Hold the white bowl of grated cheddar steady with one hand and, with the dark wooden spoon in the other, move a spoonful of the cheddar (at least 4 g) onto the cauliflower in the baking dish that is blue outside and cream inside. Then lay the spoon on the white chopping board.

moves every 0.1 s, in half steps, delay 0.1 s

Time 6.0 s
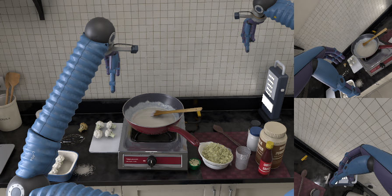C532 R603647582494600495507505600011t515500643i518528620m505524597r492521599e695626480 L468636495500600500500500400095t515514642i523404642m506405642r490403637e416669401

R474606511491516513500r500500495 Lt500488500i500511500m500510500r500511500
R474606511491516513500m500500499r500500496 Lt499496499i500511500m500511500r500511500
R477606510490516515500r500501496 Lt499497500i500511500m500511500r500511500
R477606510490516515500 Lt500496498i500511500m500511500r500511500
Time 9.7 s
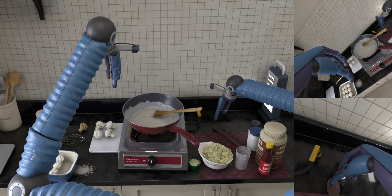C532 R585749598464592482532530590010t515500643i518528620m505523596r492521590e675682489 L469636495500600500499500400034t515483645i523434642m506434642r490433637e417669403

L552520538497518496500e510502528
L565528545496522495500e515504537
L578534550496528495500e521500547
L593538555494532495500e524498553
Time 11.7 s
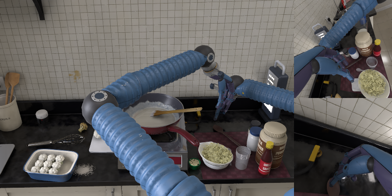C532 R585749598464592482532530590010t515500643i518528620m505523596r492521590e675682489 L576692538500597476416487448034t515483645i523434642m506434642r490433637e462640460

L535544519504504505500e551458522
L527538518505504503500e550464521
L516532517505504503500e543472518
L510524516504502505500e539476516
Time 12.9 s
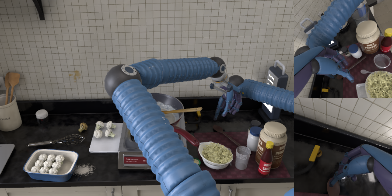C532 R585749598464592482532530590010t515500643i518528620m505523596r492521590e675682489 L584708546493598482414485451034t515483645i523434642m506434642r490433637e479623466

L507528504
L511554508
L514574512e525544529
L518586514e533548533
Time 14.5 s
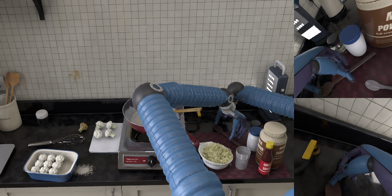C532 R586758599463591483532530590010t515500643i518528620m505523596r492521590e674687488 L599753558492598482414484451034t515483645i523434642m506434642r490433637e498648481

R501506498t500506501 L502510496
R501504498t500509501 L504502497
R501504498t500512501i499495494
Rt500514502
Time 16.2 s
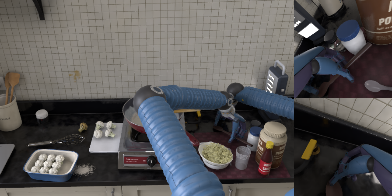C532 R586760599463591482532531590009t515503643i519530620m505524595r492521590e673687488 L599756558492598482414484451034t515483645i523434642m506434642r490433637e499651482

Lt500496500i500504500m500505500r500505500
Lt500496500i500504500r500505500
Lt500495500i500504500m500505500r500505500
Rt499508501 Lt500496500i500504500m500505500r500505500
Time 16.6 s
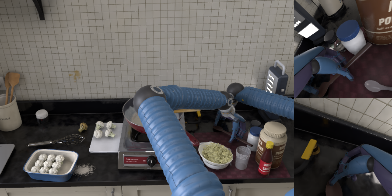C532 R586760599463591482532531590009t515502643i519530620m505524595r492521590e673687488 L599756558492598482414484451026t515480645i523438642m506438642r490438637e499651482

Lt500496499i500504500r500505500
Lt500496499i500504500m500505500r500505500
Lt500495499i500504500m500505500r500505500
Rt498508501 Lt499495499i500504500r500505500
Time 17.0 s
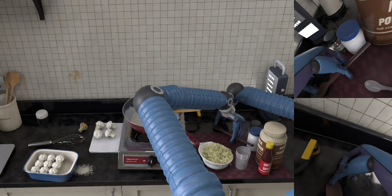C532 R586760599463591482532531590009t515502643i519530620m505524595r492521590e673687488 L599756558492598482414484451014t515473644i523443642m506444642r490443638e499651482

Lt499501500i500504500m500505500r500500499
Li500504500m500505500r500499499
Li500505500m500505500
Li500505500m500505500
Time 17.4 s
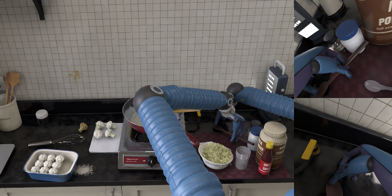C532 R585760599463591482532531590009t515503643i519530620m505524595r492521590e673687488 L599756558492598482414484451008t514472644i523448642m506450642r490444637e499651482

Li500505500m500504500
Lt500499500i500501500m500499500
Lt501491500i499503498m500500499
Lt501483499i498506496m500502498r500501500
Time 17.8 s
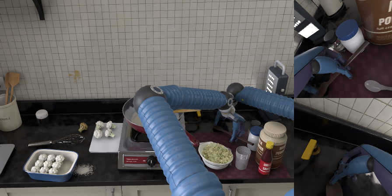C532 R585760599463591482532531590009t515503643i519530620m505524595r492521590e673687488 L599756558492598482414484451005t514473644i523451643m506453642r490444637e499651482

Lt502479499i498509496m500504498r500502499
Lt501484499i498509496
Rt499509502 Lt501485498i498512495m500504499r500502499
Li497513495
hold
Li497511496
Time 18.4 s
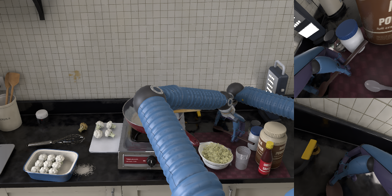C532 R585760599463591482532531590009t515503643i519529620m505523595r492521590e673687488 L599756558492598482414484451000t515465645i523452641m506456641r490445637e499651482

Rt499509501
Rt499510501
Rt499511501
Rt499511502
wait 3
R502498496t500508501i505540522m501536541r498534541
R502490496i504535520m501541543r498544545 L501496498
R504476497t500508500m501538534 L500492496
R505460498t500506500i501518504r500520509 L500486496
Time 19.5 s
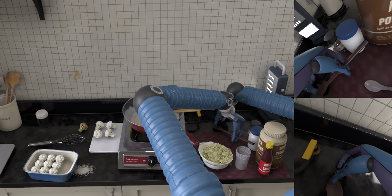C532 R585759599463591482532531590030t514507644i522556638m505549630r490546626e673687488 L599756558492598482414484451000t515465645i523452642m506456641r490445637e499651482

R506442497t500501500i501512503m500517506r500516505 L498478495
R506422492t500497500i500508502m500511504r500511503 L497472494
R510406489m500507503r500507502 L495462493e496492498
R514398490 L491456491e495486497
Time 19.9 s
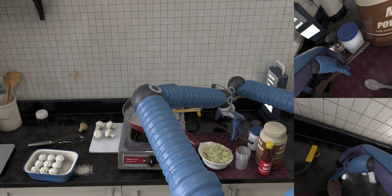C532 R586748599463591483532530590047t515512644i523574642m506574642r490573637e677681488 L598753557492598482414484452000t514465644i523452642m506456641r490445637e497649481

R521394486t500499500m500499500 L488450489e489478492
R529398479502498501500 L484448483
R543408470503496499500 L482442479
R553412464503496499500 L480438478500496500500
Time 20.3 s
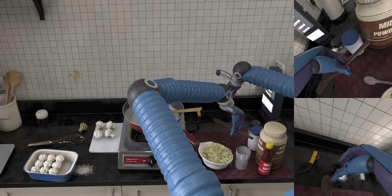C532 R590728596463591483532529590049t515509644i523574642m506574643r490574637e685671488 L595743555493598482414485451000t514465644i523452642m506456641r490445637e493642479

R563422456504494500500 L482436477499488497500e476462481
R572430452504492500500 L486440475497480496500e480452478
R582438446505492498500 L488442476498472495500
R584440442507492499500e595490464 L493444478499468493500
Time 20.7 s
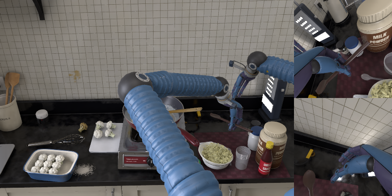C532 R601713589464592485529526592050t515509644i523574642m506574642r490574637e703663484 L592733551495598481417486447000t514465644i523452642m506456641r490445637e487632473

R584448438507492499500 L493448478499464493500
R579452435505490498500 L494452481499462493500e486462479
R568450430507490499500 L498452486499462493500e479480484
R554458422508490497500 L502464488499462493500e480496490
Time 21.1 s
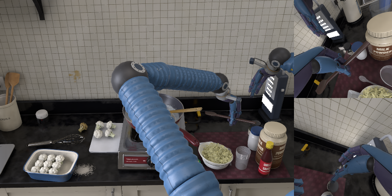C532 R620701575466593489523520595050t515509644i523574642m506574642r490574637e725660475 L590721547506598481434489425000t514465644i523452642m506456641r490445637e483620467

R541474413508488497500 L503478490499462493500e485508494
R528478404508488497500 L507482495500460491500e488514498
R514482395510488498500 L510480498502460492500e500500500
R502488388510488498500 L509484496501462494500e509488500
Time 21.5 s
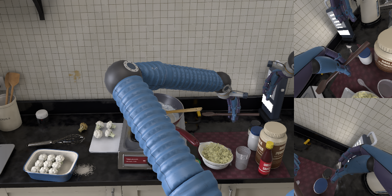C532 R629695561468594493517513598050t515509644i523574642m506574642r490574637e742657464 L591716545515597483454492412000t514465644i523452642m506456641r490445637e478619464

R491494387510486498500 L509484496499462493500e503506504
R483498390511486497500 L509484496500462491500e499516506
R470506398509488496500 L508486497500460491500
R456512407508488497500 L509482496500460491500
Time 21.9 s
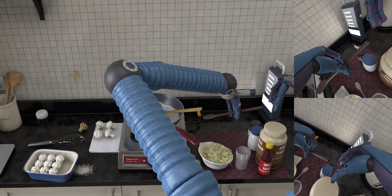C532 R630693538469595498508504600050t515509644i523574642m506574642r490574637e753657455 L594712545525596489480494402000t514465644i523452642m506456641r490445637e478618464

R442520420507488499500 L509484496499462493500
R431526430507490499500 L509486496499462493500
R418532441508490497500 L509484496499462493500e525488508
R407540449508490497500 L509484496499462493500
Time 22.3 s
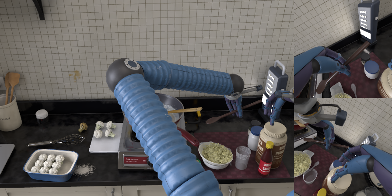C532 R618698518471596503500496600050t515509644i523574642m506574642r490574637e752659456 L597709545533594498512494401000t514465644i523452642m506456641r490445637e480617464

R402542454507492499500 L509482496502462492500
R401544455507492499500 L510484494502462492500
R406548460507492499500 L510486494500464491500e526496511
R415552465505494498500 L509488496502466488500e521500511
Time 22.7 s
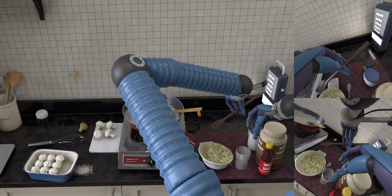C532 R601706510472596507494491599050t515509644i523574642m506574642r490574637e738664467 L599707546538592507535493407000t514465644i523452642m506456641r490445637e485614465

R427556471505494498500 L505494496505474482500e503510506
R436562476 L503500495508482477500t500485498r500501500
R450564483503498499500 L497508494510488472500
R461562489502498501500 L494510495515492467500
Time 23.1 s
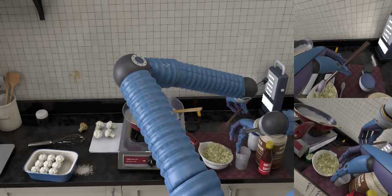C532 R583719503473596509489487599050t515509644i523574642m506574642r490574637e724671475 L602705546547586520555489417000t514465644i523452642m506456641r490445637e485615466

R472552492 L495514493516496465500
R482544495 L497516494516498465500e435614500
R490530497 L498514495515498467500e433636499
R494520499 L496514495515498472500e442630495
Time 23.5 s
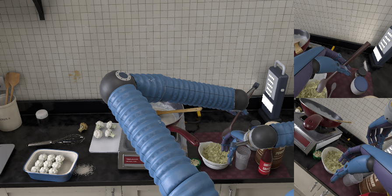C532 R576731502473596510488487598050t515509644i523574642m506574642r490574637e718679478 L602708545565570530555485418000t514465644i523452642m506456641r490444637e472631465

R498506499 L497506496511498479500e461596493
L500504496506500488500
L502500496504500493500e494538499
Re500498500
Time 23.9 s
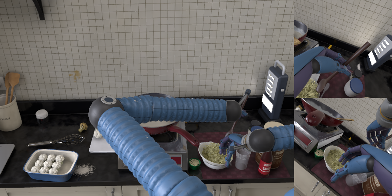C532 R575735502473596510488487598050t515509644i523574642m506574642r490574637e717681478 L601710545574557536553482417000t514465644i523452642m506456641r490444637e463650464

hold
hold
hold
Lt502486498i498510496r500502499
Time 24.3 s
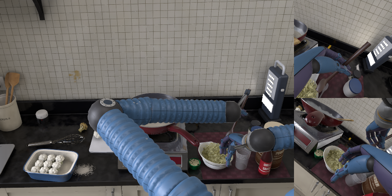C532 R575734502473596510488487598050t515509644i523574642m506574642r490574637e717680478 L601709545575555536553482417000t514465644i523452642m506456641r490444637e463652463

hold
R502498501
L505496498
hold
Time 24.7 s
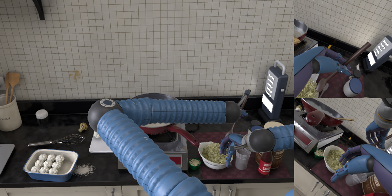C532 R575735502473596510488487598050t515509644i523574642m506574642r490574637e717680478 L601710545575555536553482417000t514465644i523452642m506456641r489444637e463652463

hold
hold
R499506497t500503500i500496500m500496500r500497500
R496516500t500504500i500495500m500494500r500495500
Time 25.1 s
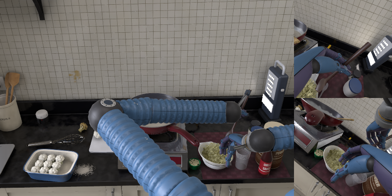C532 R575735502473596510488487598050t515509644i523574642m506574642r490574637e717680478 L602710546575555536553482417000t514465644i523452642m506456641r489444637e463652464

R493528501t500504500i500495500r500495500
R490532502t500505500i500495500m500494500r500495500
R492530503t500505500i500495500m500494500r500495500
R495524502t500505500i500495500m500494500r500495500
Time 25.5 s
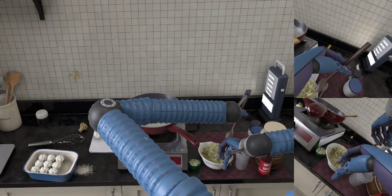C532 R573741503473596509488487598037t515515644i523567642m506566643r490568637e715684478 L602710546575555536553482417000t514465644i523452642m506456641r489444637e463652464

R496518498t500505500i500495500m500494500r500495500
R497512496t500505500i500495500m500494500r500495500
Rt500505500i500495500m500494500r500495500
R501500498t500505500i500495500m500494500r500495500
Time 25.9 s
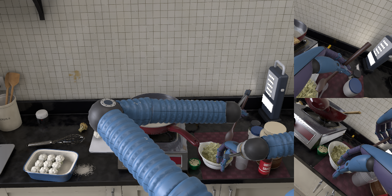C532 R572745503473596510488487598023t515522644i523561642m506559643r490562637e713687478 L602710545575555536553482417000t514465644i523452642m506456641r489444637e463652464

Rt500505500i500495500m500494500r500495500
Rt500505500i500495500m500499500r500495500
Rt500499500i500495500m500500499r500495500
Rt500499500i500495500r499500500
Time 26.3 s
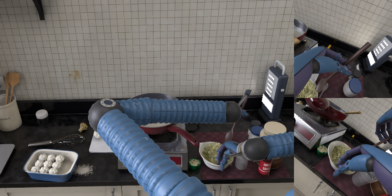C532 R572745503473596510488487598015t515525644i523555642m506555643r490557638e713687478 L602710546575555536553482417000t514465644i523452642m506456641r489444637e463652464

Ri500494500
Ri500494500r500501500
Rt500501500i500498499
Rt500506500i499497498m500498500r500499500
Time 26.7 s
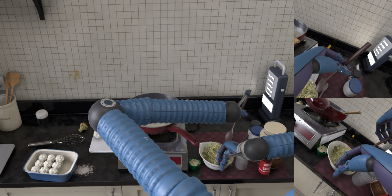C532 R572745503473596510488487598015t515523644i523551643m506555642r489557638e713687478 L602710546575555536553482417000t514465644i523452642m506456641r489444637e463652464

Rt500509500i499496497m500498499
hold
Rm500498499r500498499
hold
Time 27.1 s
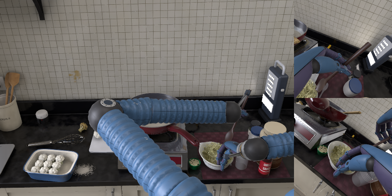C532 R572745503473596510488487598012t515525644i523551642m506554641r489557638e713687478 L602710545575555536553482417000t514465644i523452642m506456641r489444637e463652464

hold
Rm500499500 Lt503485498r500502500
hold
hold
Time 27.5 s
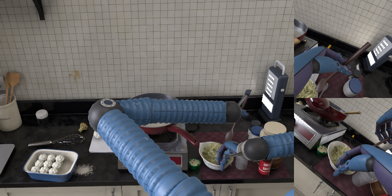C532 R572745503473596510488486598012t515525644i523551642m506554641r489557638e713687478 L602710546575555536553482417000t514465644i523452642m506456641r489444637e463652464

hold
Lr500503499
hold
hold
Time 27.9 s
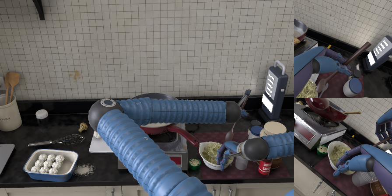C532 R572745503473596510488486598012t515525644i523551642m506554642r489557637e713687478 L602710546575555536553482417000t515465644i523452642m506456641r489445638e463652464

hold
hold
hold
hold
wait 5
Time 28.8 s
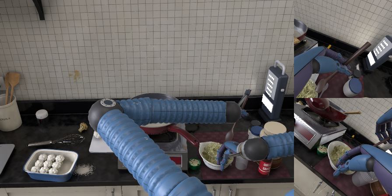C532 R572745503473596510488486598012t515525644i523551642m506554642r489557637e713687478 L602710546575555536553482417000t515465644i523452642m506456641r489445638e463652464

hold
hold
hold
hold
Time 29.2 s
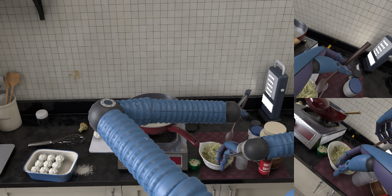C532 R572745503473596510488486598012t515525644i523551642m506554642r489557637e713687478 L602710546575555536553482417000t515465644i523452642m506456641r489445638e463652464

hold
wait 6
Lt501485498
hold
hold
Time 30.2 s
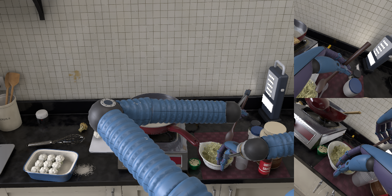C532 R572745503473596510488486598012t515525644i523551642m506554642r489557637e713687478 L602710546575555536553482417000t515465644i523452642m506456641r489445638e463652464

hold
hold
hold
hold
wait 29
